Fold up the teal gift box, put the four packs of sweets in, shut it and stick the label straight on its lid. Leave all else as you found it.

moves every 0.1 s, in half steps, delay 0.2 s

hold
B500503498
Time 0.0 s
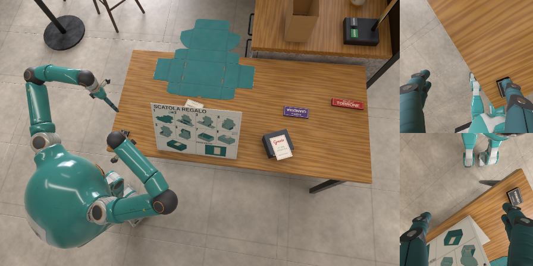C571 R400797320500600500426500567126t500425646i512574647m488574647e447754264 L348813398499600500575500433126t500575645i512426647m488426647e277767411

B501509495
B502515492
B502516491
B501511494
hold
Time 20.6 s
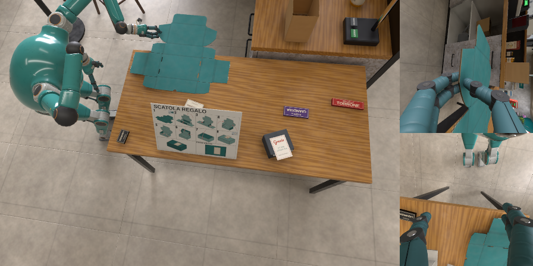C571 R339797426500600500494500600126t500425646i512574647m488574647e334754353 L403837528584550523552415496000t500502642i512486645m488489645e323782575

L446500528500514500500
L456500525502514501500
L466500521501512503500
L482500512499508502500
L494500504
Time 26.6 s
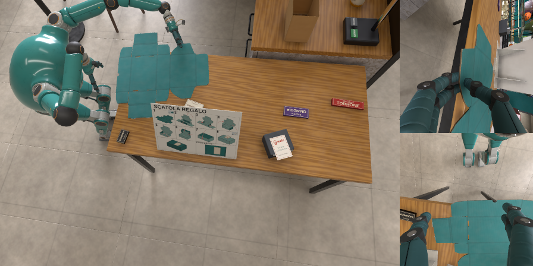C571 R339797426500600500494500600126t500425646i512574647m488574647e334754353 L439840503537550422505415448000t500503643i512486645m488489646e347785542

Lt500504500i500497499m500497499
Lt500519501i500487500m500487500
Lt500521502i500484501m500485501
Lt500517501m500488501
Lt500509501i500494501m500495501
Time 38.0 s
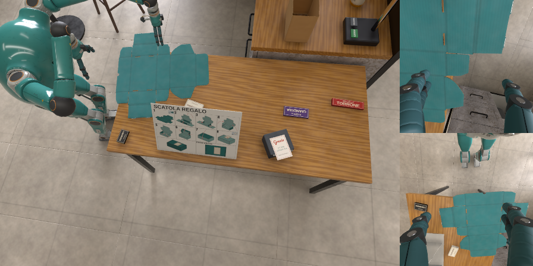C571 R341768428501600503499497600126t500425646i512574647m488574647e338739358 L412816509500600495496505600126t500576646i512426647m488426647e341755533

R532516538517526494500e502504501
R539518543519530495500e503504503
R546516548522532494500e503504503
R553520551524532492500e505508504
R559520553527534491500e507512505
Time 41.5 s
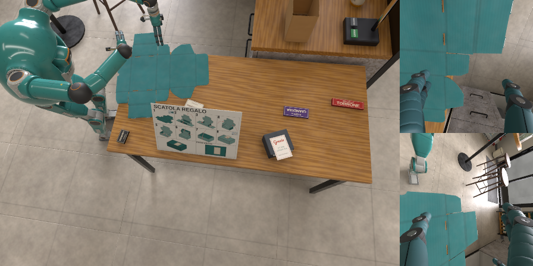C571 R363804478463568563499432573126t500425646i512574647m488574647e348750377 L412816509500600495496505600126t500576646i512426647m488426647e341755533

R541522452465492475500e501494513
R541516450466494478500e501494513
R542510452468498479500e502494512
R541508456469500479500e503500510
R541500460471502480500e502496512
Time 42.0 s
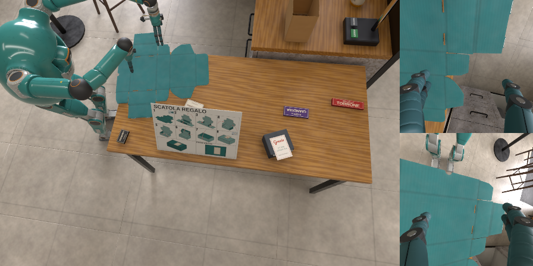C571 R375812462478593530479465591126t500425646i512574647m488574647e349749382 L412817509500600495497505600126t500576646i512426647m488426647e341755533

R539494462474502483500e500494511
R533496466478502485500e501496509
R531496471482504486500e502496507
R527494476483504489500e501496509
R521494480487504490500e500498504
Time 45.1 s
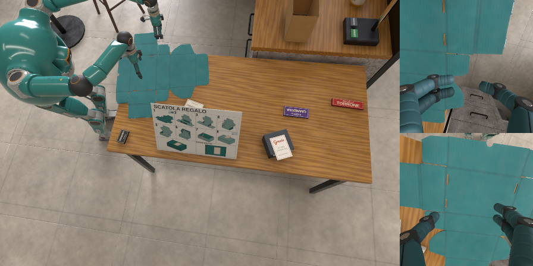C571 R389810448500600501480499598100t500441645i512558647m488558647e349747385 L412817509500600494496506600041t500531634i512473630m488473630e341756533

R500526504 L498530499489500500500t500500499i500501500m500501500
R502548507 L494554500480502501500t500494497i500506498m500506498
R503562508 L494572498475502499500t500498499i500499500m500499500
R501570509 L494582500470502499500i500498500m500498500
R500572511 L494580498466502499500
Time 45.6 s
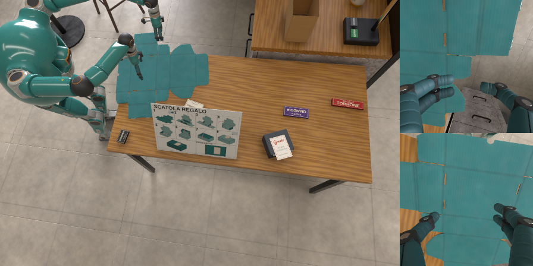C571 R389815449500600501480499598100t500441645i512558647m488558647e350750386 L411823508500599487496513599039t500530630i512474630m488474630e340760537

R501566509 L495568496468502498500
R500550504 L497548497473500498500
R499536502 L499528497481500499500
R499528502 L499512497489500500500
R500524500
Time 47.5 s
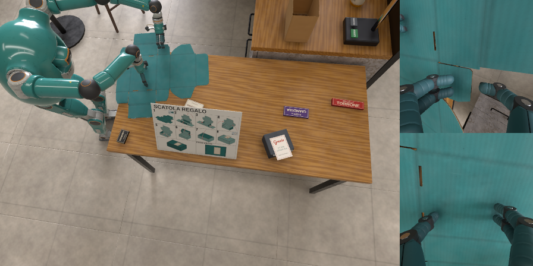C571 R390837451500600502480498598101t500440646i512558646m488557647e351762389 L410843507501590456498544590040t500529629i512472630m488472630e337776542

hold
Rm500502500 L503502499
R503516499 L503508493496500500500
R505520498 L505514483491500501500
R507524498 L504508474491500501500
R509528499497502501500t500502501m500501501 L504496469
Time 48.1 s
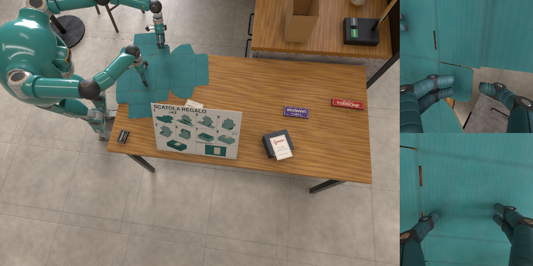C571 R390837451500600502480498598100t500440645i512558646m488558646e351762389 L410843506501589454498546589040t500529629i512472630m488472630e337777541

R507530498 L505478476
L505462487
Rt500503501 L507450488502500501500
Ri500499501 L505446481504500500500
L505446465506498496500
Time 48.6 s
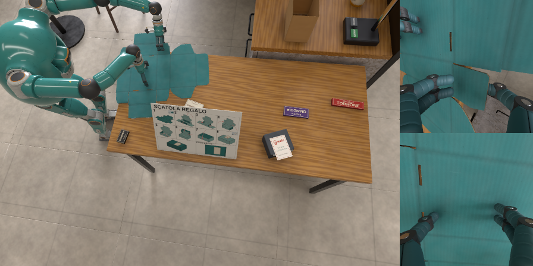C571 R390837451500600502481498598102t500440645i512559646m488559646e351763390 L410838499501587451498549587040t500529629i512472630m488472630e338774540

Rm500499501 L505454455509496493500
Rt500504501 L505466444510494491500
Ri500498501 L505478438511494487500t500499500
Rm500498501 L504500435514494486500
L506518436518494488500
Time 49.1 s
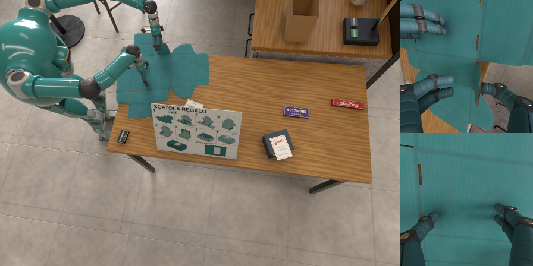C571 R391837451500600502481498598102t500440645i512559646m488559646e351763390 L411827490506590457498543590040t500530630i512472630m488472630e338767541

L505534439523496490500
Ri500497501m500497502 L505542448524498492500
L505546461519500497500
R501530496 L504546474513500501500
Rt500505501m500496501 L505538483508500501500
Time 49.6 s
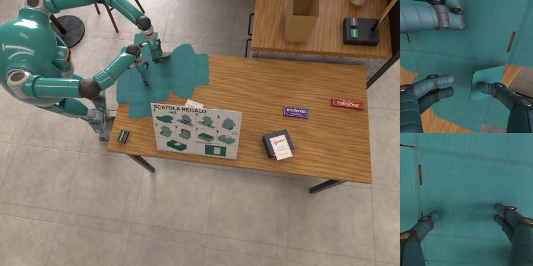C571 R391837451500600502481498598102t500440645i512559646m488560646e351763390 L412832474518595475498526597040t500529630i512472630m488472630e342764530

Rt500504501m500498500 L503530488506500500500
Rt500507501i500495501m500496501 L503518493
Rt500508501i500494501m500495501 L503508497
L503490508497500501500
Rt500507501i500495501 L503466519496500500500
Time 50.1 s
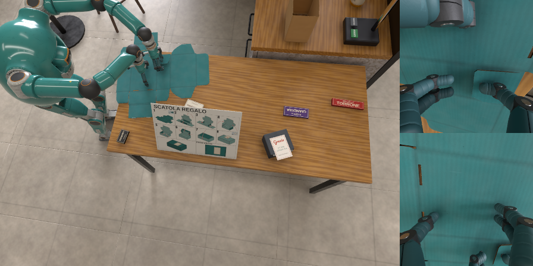C571 R391837451501600502481498598102t500440645i512559647m488559646e351763390 L412840469518597483498518598040t500529629i512472630m488472630e343768522

Rm500496501 L504440538492502503500
Rt500506501i500495501 L500428554493506508500
Rt500505501i500496501 L493428562501516513500
Rm500497501 L481434559512530518500
L457448550516544513500
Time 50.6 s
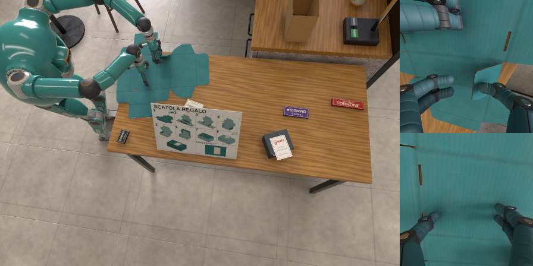C571 R391837451500600502481498598102t500440645i512559646m488560646e351763390 L411826478514597479500521598039t500529629i512472630m488472630e341760532

Rt500505501 L433468538516554504500
Rt500504501i500497501 L417484530512560498500
L409494522509560493500
L407500517507560492500
L408500515507560492500
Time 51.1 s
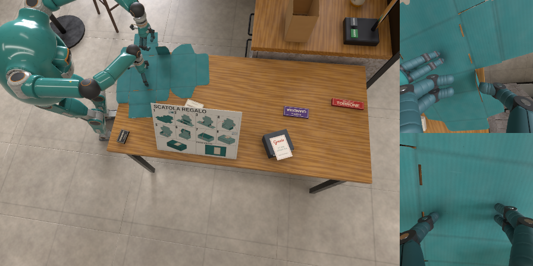C571 R391837451500600502481498598102t500440645i512559646m488560646e351763390 L393815489502599488544510589039t500529629i512472630m488472630e336752547

L407504513507560492500
L406508508507560494500
L412522495508558497500
L417534480508556497500
L419544470509554499500
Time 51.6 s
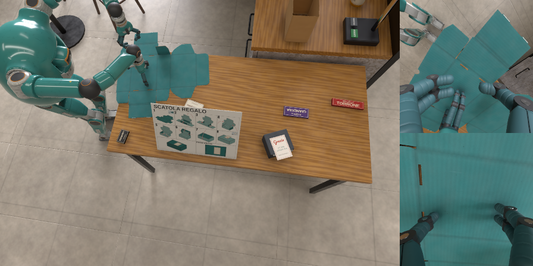C571 R391837451500600502481498598102t500440645i512559646m488560646e351763390 L369815493505600493582500557039t500529629i512472630m488472630e328749560

L422546469510550502500e514510480
L434540472508542501500
L451532478506534500500
L472522489504520501500
hold
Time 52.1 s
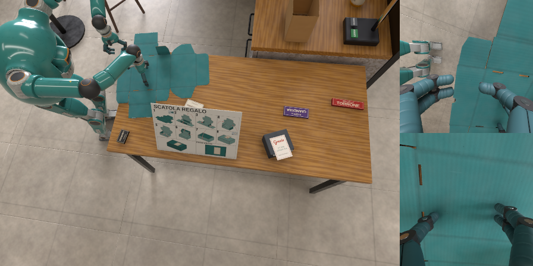C571 R391837451500600502481498598102t500440645i512559646m488560646e351763390 L347825486505600499599495511039t500529629i512472630m488472630e330751558

hold
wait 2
L504502500
L505504498500500500500
hold
hold
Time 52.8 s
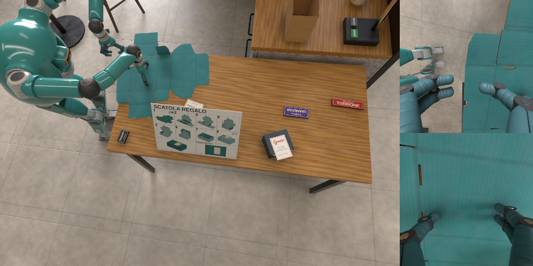C571 R391837451500600502481498598102t500440645i512559646m488560646e351763390 L344828484505600500600495503039t500529629i512472630m488472630e331753556

hold
L506516500499500491500
L508532501500500483500
L506546500501500477500
L506554500501500470500
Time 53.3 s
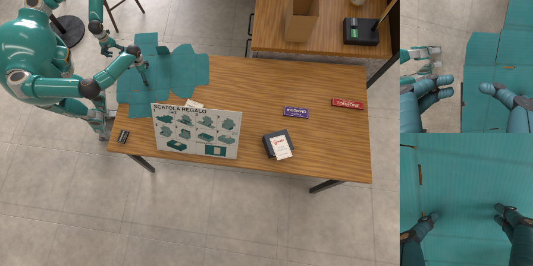C571 R391837451500600502481498598102t500440645i512559646m488560646e351763390 L344831484512599500599488502039t500529629i512472630m488472630e331755556

L507556498500500468500
L512550498500500468500e510540487
L522536500500500474500
L530520501501500481500
L532498502
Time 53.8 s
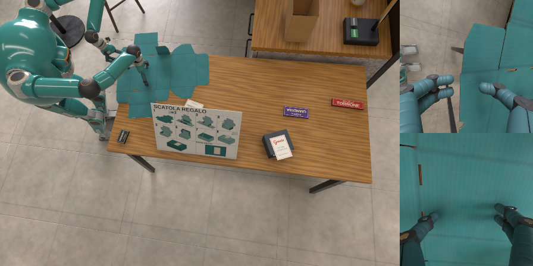C571 R391837451500600502481498598102t500440645i512559646m488560646e351763390 L346843484536593501593464502039t500529629i512472630m488472630e333763554

L526480500499500497500
L523458501
L523444501
L532440500e496450505
Rt500505501i500496501 L543444500i500503499m500503499e495452502
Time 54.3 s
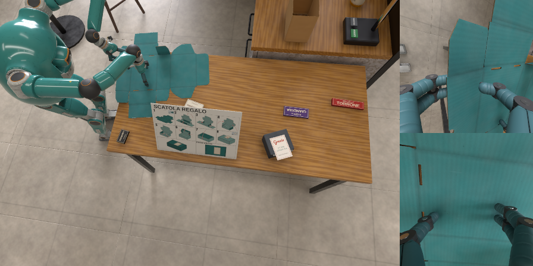C571 R391837451500600502481498598102t500440645i512559646m488560646e351763390 L353838484542591501591458502042t500529629i512470631m488470631e333762554

L556452500m500504499e495462502
L562462501i500504499
L558474499m500505499
L554486500501500503500i500505499
L555502496500500515500m500505499
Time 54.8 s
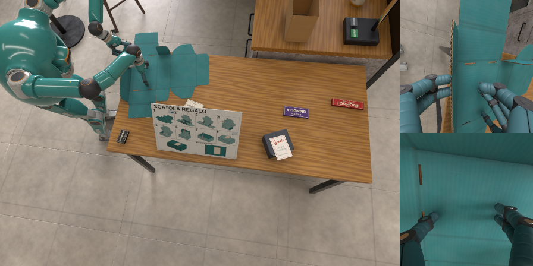C571 R391837451501600502482498598102t500440645i512559646m488560646e351763390 L366825484542591501591458502042t500529630i512470631m488470631e332752555

L561514492500500528500i500505499
L562524496499500525500m500504499
L556532505498500516500
L547534506499500508500i500503499
L539534505500500504500
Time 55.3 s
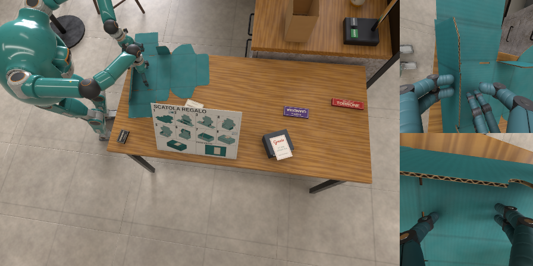C571 R391837451501600502482498598102t500440645i512559646m488560646e351763390 L378828484527596500596473502039t500529630i512473631m488473631e334753551

L525522501
L514512503i500502501m500501501
L493496502e496488505
L471480502e490476513
L444466501i500501501e486472525
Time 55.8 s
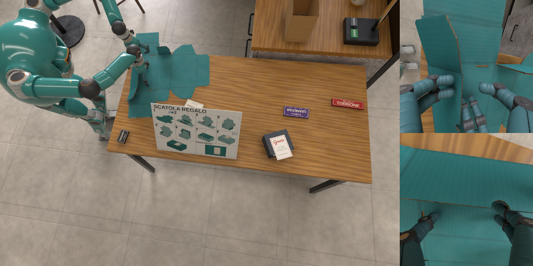C571 R391837451501600502482498598102t500440645i512559646m488560646e351763390 L382831485524597500597476502038t500529630i512473629m488473629e336757548

L421460499i500500501m500499501e483468528
L411464502499500502500i500499501e482470525
L412468506499500508500i500498500m500498500e480470524
L412484526500500517500
L421494548500500522500
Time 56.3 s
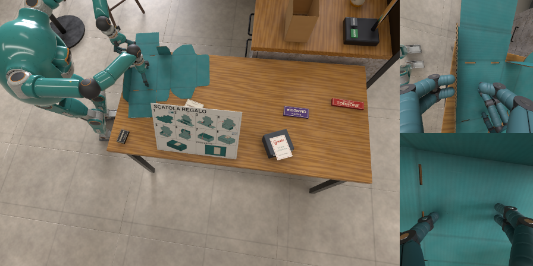C571 R391837451501600502482498598102t500440645i512559646m488560646e351763390 L363822485524597500597476502038t500529630i512474631m488473631e332749554

L426504563501500524500
L431506565499500523500
L444506555499500519500
L458504541500500515500
L478504524
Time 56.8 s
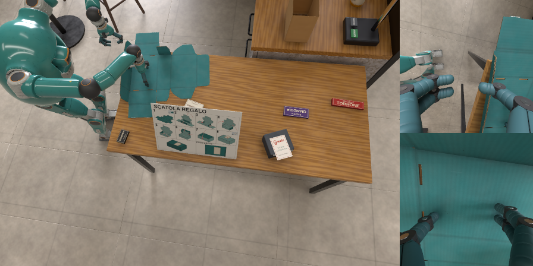C571 R391837451501600502482498598102t500440645i512559646m488560646e351763390 L340821500504600499600496503039t500529630i512472631m488472630e319746570

L495502507500500504500
hold
L504502500
L504504501
L507518505
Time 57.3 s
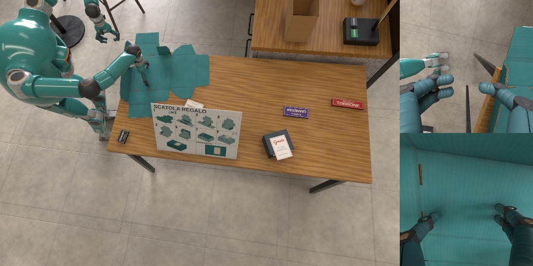C571 R391837451501600502482498598102t500440645i512559646m488560646e351763390 L337821502500600499600500503039t500529630i512472631m488472630e316746572

L510532508500502500500
L513546510
L516556513500502500500e504524500
L518562516e504524500
L518560516500502500500
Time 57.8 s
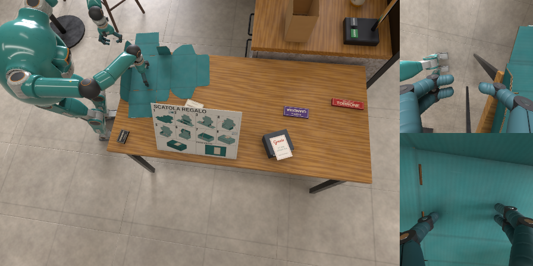C571 R391837451501600502482498598102t500440645i512559646m488560646e351763390 L338829504500600499600500501039t500529630i512472631m488472630e317750573

L522556511
L530544505500502500500
L536524501t500501500
L540506501
L541494499
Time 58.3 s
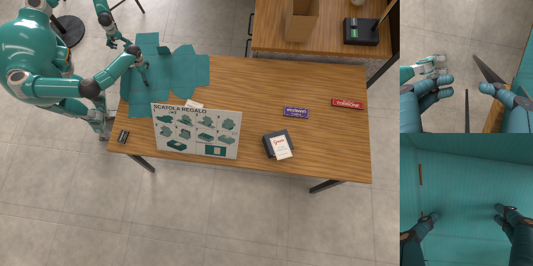C571 R391837451501600502482498598102t500440645i512559646m488560646e351763390 L345843507500600500600500500040t500529630i512472631m488472630e319757572

L541490495
L544484485
L546478477
L541470467
L532468457
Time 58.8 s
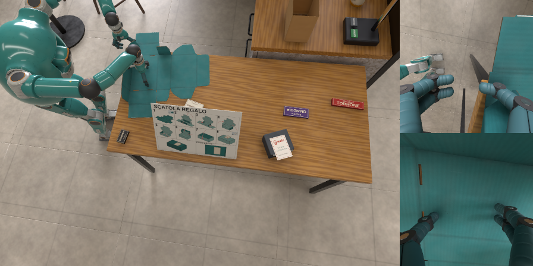C571 R391837451501600502482498598102t500440645i512559646m488560646e351763390 L355840505500600500600500500040t500529630i512472631m488472630e322757569

L530470452
L531476450e530488456
L525484448e529490453
L518492445
L509496450
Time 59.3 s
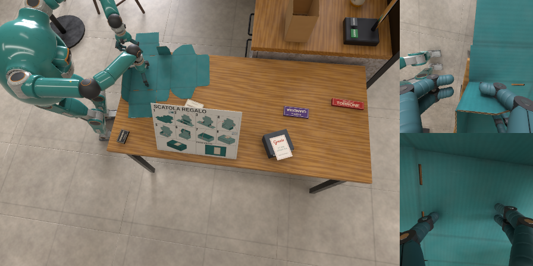C571 R391837451501600502482498598102t500440645i512559646m488560646e351763390 L363832493500600500600500500040t500529630i512472631m488472630e330755559

L503502460
L500502478
hold
L503502499
hold
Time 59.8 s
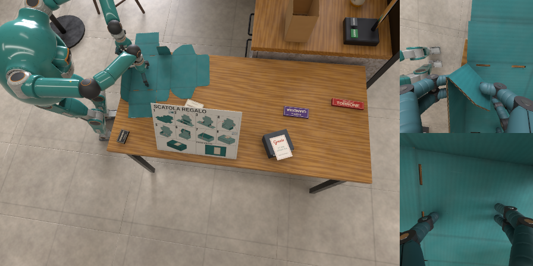C571 R391837451501600502482498598102t500440645i512559646m488560646e351763390 L364831483500600500600500500041t500530630i512472631m488472630e335755549

Li500504500m500504500
L501504498i500501500m500512500
L500504496t500499500m500506500
L499506491t500492497i500504498m500502498
L500506489t500485494i500510496m500504496
L497506490t500482491i500513494m500509494
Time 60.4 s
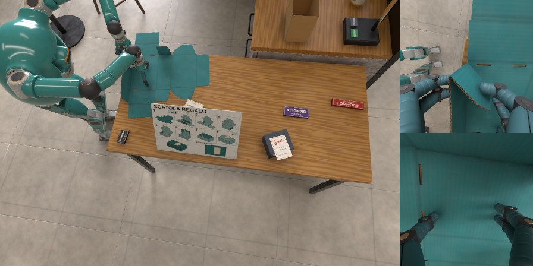C571 R391837451501600502482498598102t500440645i512559646m488560646e351763390 L364831483500600500600500500038t500530630i512473631m488478631e335755549

L497506490t500488495i500510496
L498506488t500493499i500509497m500509497
L500506489t500500504i500505501m500504501
L499506491t500499503i500504501m500504502
L500506494t500497501i500505500m500505501
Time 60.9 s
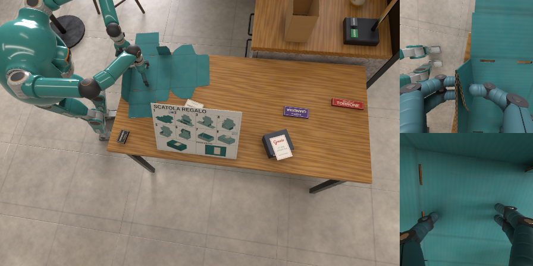C571 R391837451501600502482498598102t500440645i512559646m488560646e351763390 L363832480500600500600500500009t500512624i512486626m488486625e336756547

L501504496t500496499m500504500
Lt500495498
Rt500504501 Lt500491497i500508498m500508498
Ri500497501 Li500509497
Lt500492497i500508497
Lt500494498i500507497m500506498
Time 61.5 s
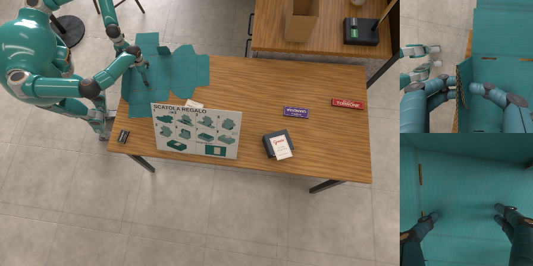C571 R391837451501600502482498598102t500440645i512559646m488560646e351763390 L363832479501600500600499500007t500512627i512488628m488488629e336756546

Lt500496498i500505498m500504498
Lt500498499i500502499m500501499
Lt500501500i500499500m500499500
Lt500502500i500498500m500498500
Lt500503500i500497500m500497500
Lt500504500i500496500m500496500
Lt500513502i500486501m500488501
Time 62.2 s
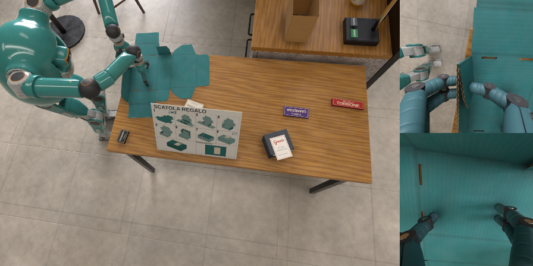C571 R391837451501600502482498598102t500440645i512559646m488560646e351763390 L362833479500600499600500500010t500514628i512487629m488487629e336756546

Lt500517503i500486501m500487501
Lt500517503i500491501
Lt500512501
hold
Lt500502500i500499500
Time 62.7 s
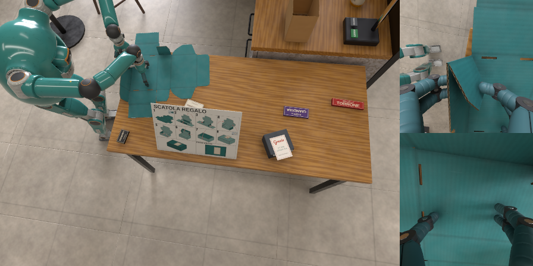C571 R391837451501600502482498598102t500440645i512559646m488560646e351763390 L362833479500600500600500500043t500533631i512473630m488473630e337756546

Lt500499499
Lt500496499
Lt500495499
Lt500495499
Lt500495499
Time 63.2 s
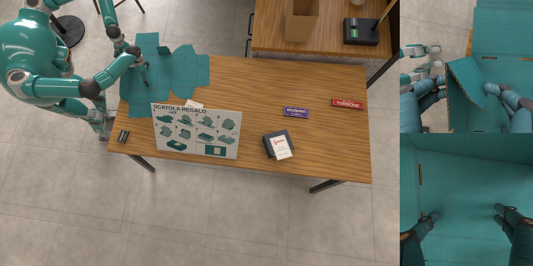C571 R391837451501600502482498598102t500440645i512559646m488560646e351763390 L362833479500600500600500500047t500536630i512472630m488472630e337756546

Lt500495499
Lt500496500
hold
hold
L505496504
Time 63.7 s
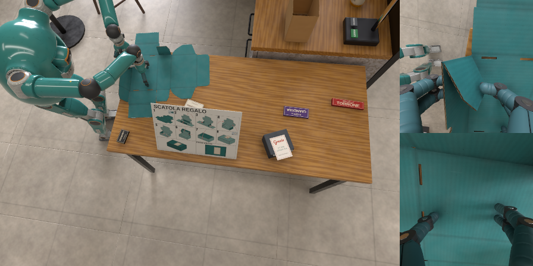C571 R391837451501600502482498598102t500440645i512559646m488560646e351763390 L362833479500600500600500500040t500529629i512472630m488472630e337756546

L508488507
L514476514500498500500
L516466519499496502500
L519456523499494502500t500500501
L521450528500490500500
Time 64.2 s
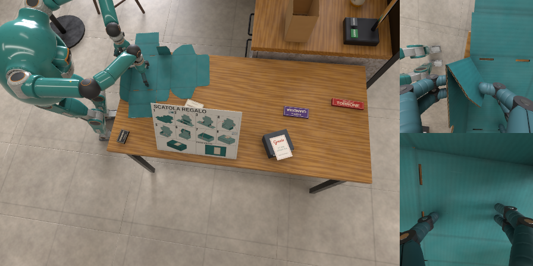C571 R391837451501600502482498598102t500440645i512559646m488560646e351763390 L364830480500600500600500500039t500528629i512472630m488472630e336755547

L525446536500484500500t500501500
L527450545501474503500
L530464559499458502500
L532478571500442500500e475482537
L532488577500434500500e476486534
